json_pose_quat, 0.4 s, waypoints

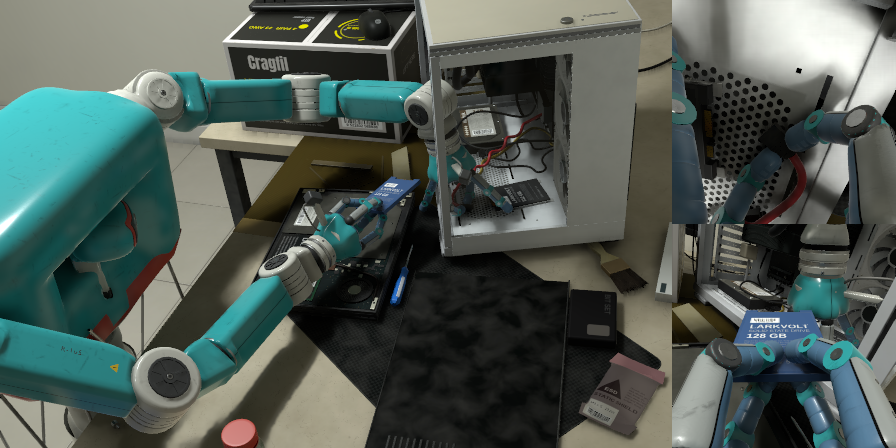R 435 316 102, 39 92 6, 81 -31 -49, 7, tips 0 -10 122, 10 0 122, 0 10 122, -10 0 122. L 558 432 31, 24 -3 -97, -16 -99 -1, 9, tips 0 11 110, 85 0 117, 0 -12 111, -86 0 117. Camera 906 -751 936, -37 72 -59, 92 36 -14
{"right": {"position": [0.435, 0.316, 0.102], "rotation": [0.542, -0.649, -0.221, -0.486], "gripper": 0.007, "thumb": [0.000, -0.010, 0.122], "index": [0.010, 0.000, 0.122], "middle": [0.000, 0.010, 0.122], "ring": [-0.010, 0.000, 0.122]}, "left": {"position": [0.558, 0.432, 0.031], "rotation": [0.007, 0.989, -0.082, 0.122], "gripper": 0.009, "thumb": [0.000, 0.011, 0.110], "index": [0.085, 0.000, 0.117], "middle": [0.000, -0.012, 0.111], "ring": [-0.086, 0.000, 0.117]}}

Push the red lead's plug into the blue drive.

{"right": {"gripper": 0.000, "thumb": [0.000, 0.007, 0.111], "index": [-0.021, 0.002, 0.094], "middle": [0.000, -0.021, 0.096], "ring": [0.019, 0.002, 0.099]}, "left": {"position": [0.557, 0.433, 0.039], "rotation": [0.009, 0.989, -0.082, 0.121], "gripper": 0.000, "thumb": [0.000, -0.002, 0.100], "index": [0.084, 0.000, 0.118], "middle": [0.000, 0.009, 0.093], "ring": [-0.085, 0.000, 0.117]}}
